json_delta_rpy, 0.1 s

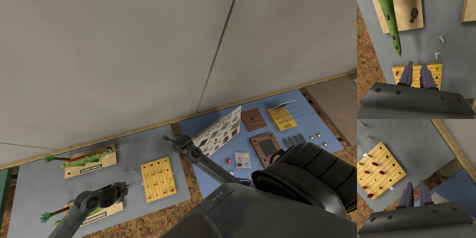R 324 -67 189, 20 21 -96, 71 -70 0, 18. L 277 319 144, 0 1 -100, 84 -55 0, 23. Base. Camera 206 -31 995, 30 -20 -93, -56 -83 0

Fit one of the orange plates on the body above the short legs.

{"left": {"position": {"x": -19.5, "y": -9.1, "z": -9.6}, "rotation": {"roll": -0.2, "pitch": -0.4, "yaw": 2.4}}}
